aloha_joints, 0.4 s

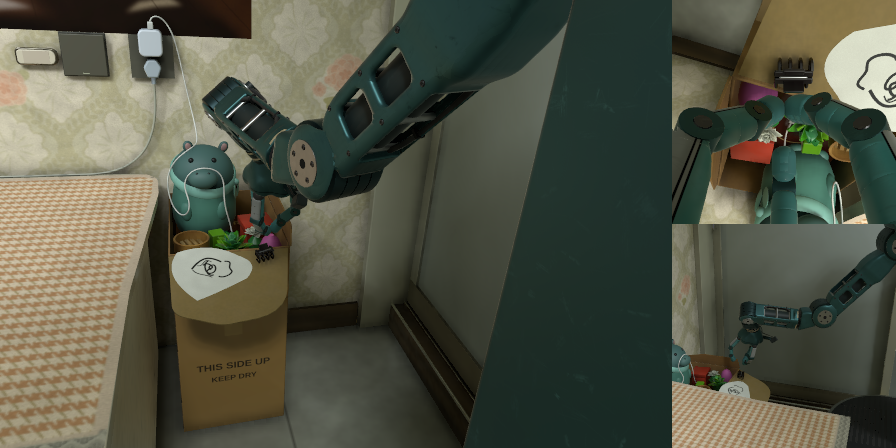R joints -21 37 61 -40 -106 -60, 593 106 521, 27 -1 -96, 21 98 5, 21, tips 0 -9 152, 8 5 153, -33 19 152. Torso joints 359. Camera -235 251 925, 86 -28 -43, -28 -96 7
[-0.361, 0.649, 1.068, -0.695, -1.842, -1.048, 0.14, 0.000, -0.009, 0.152, 0.008, 0.005, 0.153, -0.033, 0.019, 0.152, 0.359]

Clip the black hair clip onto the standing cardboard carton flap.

[-0.372, 0.611, 1.048, -0.685, -1.805, -1.001, 0.14, 0.000, -0.008, 0.152, 0.008, 0.005, 0.152, -0.034, 0.020, 0.152, 0.359]
